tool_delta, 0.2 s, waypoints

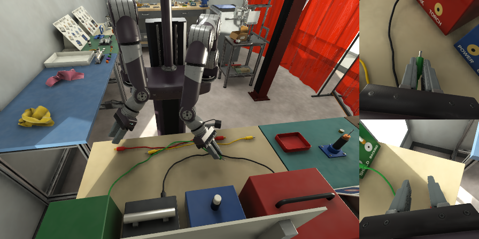R -278 539 469, -55 74 -39, -59 -1 81, 36. L 158 598 424, 57 73 -39, -57 0 -82, 15. Base. Camera 1538, 0 68 73, 100 0 0

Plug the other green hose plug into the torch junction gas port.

R500500500 L494535494487501513485 B500500500
